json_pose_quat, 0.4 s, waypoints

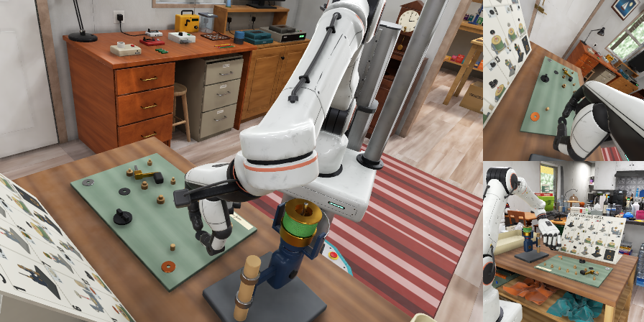R 620 -99 68, 1 1 -100, -60 -80 -2, 7, tips 25 47 155, 25 86 157, 9 64 89, -14 61 79, -31 59 72. Base. Camera 1015 96 520, -79 -30 -53, -43 89 15
{"arm": {"position": [0.620, -0.099, 0.068], "rotation": [0.008, -0.948, 0.317, -0.003], "gripper": 0.007, "thumb": [0.025, 0.047, 0.155], "index": [0.025, 0.086, 0.157], "middle": [0.009, 0.064, 0.089], "ring": [-0.014, 0.061, 0.079], "little": [-0.031, 0.059, 0.072]}, "base": [0.000, 0.000, 0.000]}

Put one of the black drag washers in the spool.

{"arm": {"position": [0.616, -0.047, 0.204], "rotation": [0.004, -0.989, 0.149, 0.002], "gripper": 0.000, "thumb": [0.025, 0.053, 0.152], "index": [0.026, 0.080, 0.154], "little": [-0.030, 0.059, 0.072]}}
